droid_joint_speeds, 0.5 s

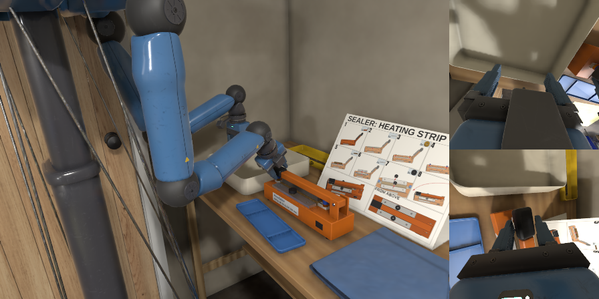R joints -16 -7 110 6 -65 104, 500 -68 893, 56 27 -78, 82 -5 57, 44. L joints -12 10 103 0 -113 12, 478 134 913, 0 0 -100, 0 -100 0, 94. Torso joints 733. Base. Camera -166 -844 1347, 48 81 -34, 84 -53 -8

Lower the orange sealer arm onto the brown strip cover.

[0.00, -0.02, 0.03, 0.00, 0.00, 0.00, 0.42, 0.00, -0.01, 0.01, 0.00, 0.00, 0.00, 0.00, 0.000, 0.000, 0.000, 0.000]
